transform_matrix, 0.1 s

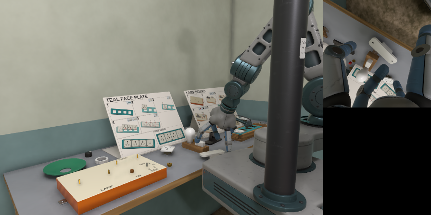R 426 -66 95, 53 -4 -85, 6 100 -1, 139, tips 0 -79 157, 122 0 140, 0 79 158, 21 0 129. Base. Camera -325 524 374, 90 -41 -15, -42 -91 -2
matrix: -0.845 0.062 0.531 0.426 0.050 0.998 -0.037 -0.066 -0.533 -0.005 -0.846 0.095; gripper: 0.139; thumb: 0.000 -0.079 0.157; index: 0.122 0.000 0.140; middle: 0.000 0.079 0.158; ring: 0.021 0.000 0.129
base: 0.000 0.000 0.000

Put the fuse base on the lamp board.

matrix: -0.845 0.054 0.531 0.431 0.043 0.999 -0.033 -0.067 -0.532 -0.005 -0.847 0.066; ring: 0.022 0.000 0.127
